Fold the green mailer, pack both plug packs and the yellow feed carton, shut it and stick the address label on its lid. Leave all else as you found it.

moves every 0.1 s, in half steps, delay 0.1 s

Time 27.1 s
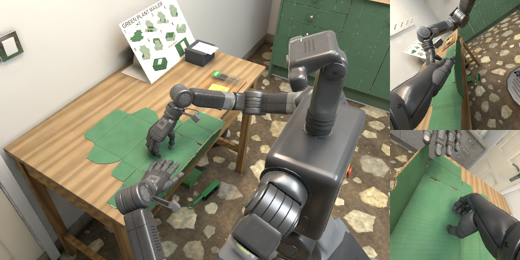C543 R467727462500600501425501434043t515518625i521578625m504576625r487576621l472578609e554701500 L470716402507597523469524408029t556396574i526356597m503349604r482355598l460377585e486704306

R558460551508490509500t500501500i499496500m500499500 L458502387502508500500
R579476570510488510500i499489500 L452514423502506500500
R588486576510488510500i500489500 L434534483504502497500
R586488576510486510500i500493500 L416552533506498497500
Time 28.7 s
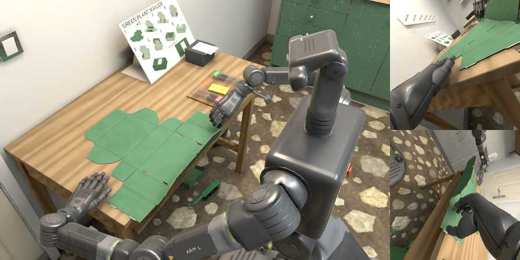C543 R523724499464590523445500416042t515518625i521575626m504575625r487576621l472578609e627683517 L412741411512591541476542413030t556396574i526356597m504347602r482355598l460377585e468701346

hold
hold
hold
hold
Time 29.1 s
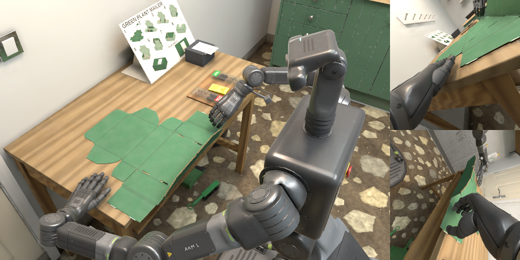C543 R523723499465591523445500416042t515518625i521575626m504575625r487576621l472578609e627683517 L411742411511591541476542413030t556396574i526356597m504347602r482355598l460377585e468701347

hold
R500500500 L504498497
hold
hold
R502498498
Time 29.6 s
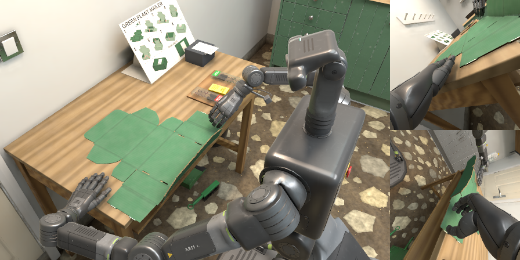C543 R522724499465591523445500416042t515518625i521575626m504575625r487576621l472578609e626684517 L411742411511591541476542413030t556396574i526356597m504347602r482355598l460377585e468701346

hold
R502500498
R500512500
R498522500
R500524500
R500516500
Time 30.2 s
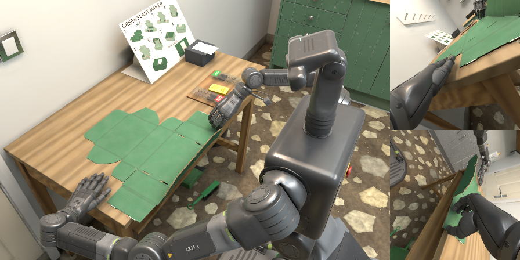C543 R522727499465591523445500416042t515518625i521575626m504575625r487576621l472578609e626685517 L411742411511591541476542413030t556396574i526356597m504347602r482355598l460377585e468701346

R502512502i500501500
L503498504
L509500527500504500500
L517502552500510500500
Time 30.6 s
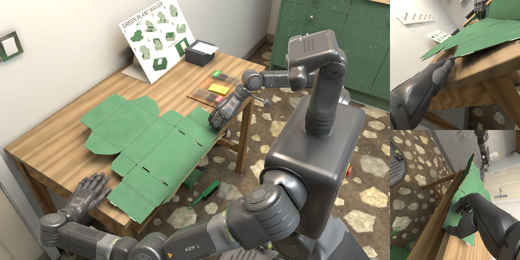C543 R522728499465591523445500416042t515518625i521575626m504575625r487576621l472578609e626685517 L412742411511591541476542413030t556396574i526356597m504347602r482355598l460377585e468702346

L524502567500512500500
Ri501501500 L526502569500512500500
Ri501500499 L528500568500510500500
L528498568500508500500
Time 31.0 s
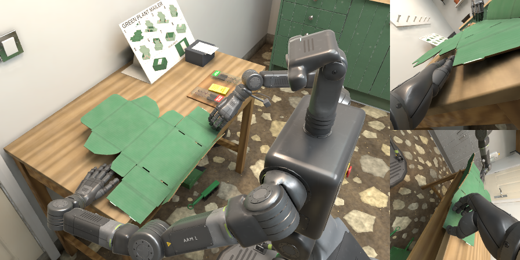C543 R522728500464591523445500416042t515518625i521575625m504575625r487576621l472578609e627685517 L416743424515591540469542415030t556396574i526356597m504347602r482355598l460377585e467700355

L528498566500506500500
L527498562500506500500
L519498541
Ri501499501 Li500502502
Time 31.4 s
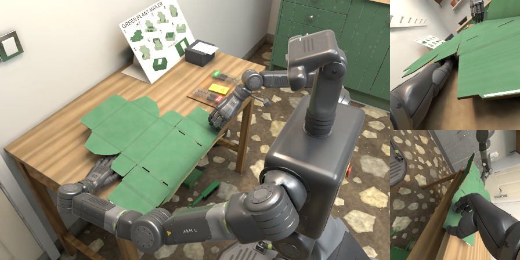C543 R522728500465591523445500416042t515518625i521576625m504575625r487576621l472578609e626685517 L421743437517591539465542416030t556396574i526356597m504347602r482355598l460377585e468700364

Li500500499
Li500500499
Ri500499500
hold
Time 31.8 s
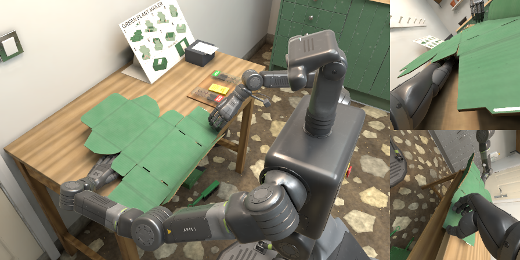C543 R522728500465591523445500416042t515518625i522575625m504575625r487576621l472578609e627685517 L422743438516591539465542416029t556396574i526357597m504347602r482355598l460377585e468700365

R500498498 L500498498500502500500
R500490498
R495480497500500498500
R468468481492504489500
R437458464484510478500
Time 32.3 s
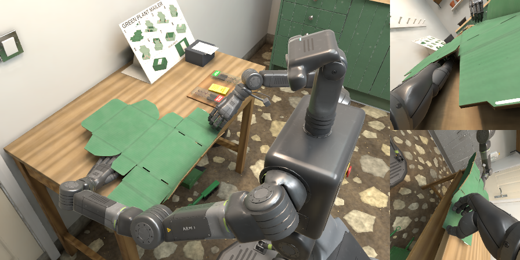C543 R522727500465591523445500416042t515518625i521575625m504575625r487576621l472578609e626686517 L421744438517591538465542416029t556396574i526357597m504347602r482355598l460377585e468699366

R411454453479514471500
R403456446478516469500
R405472431481516475500
R413488420487516482500
